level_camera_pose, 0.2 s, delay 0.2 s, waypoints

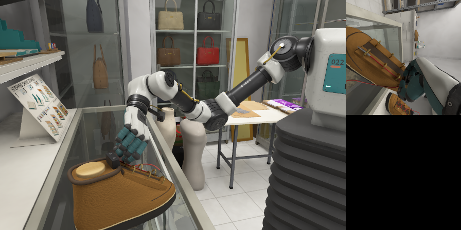R -137 287 521, -59 70 -40, 57 0 -82, 5, tips 18 33 106, 18 62 108, 6 43 73, -10 41 65, -22 39 59. Base. Camera 446, 0 31 95, 100 0 0
R466572380441570460557500418005t500500500i500500500m500500500r500500500l500500500 B500500500

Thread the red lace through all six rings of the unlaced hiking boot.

R472571384441569458561504421005t500501500m500501501
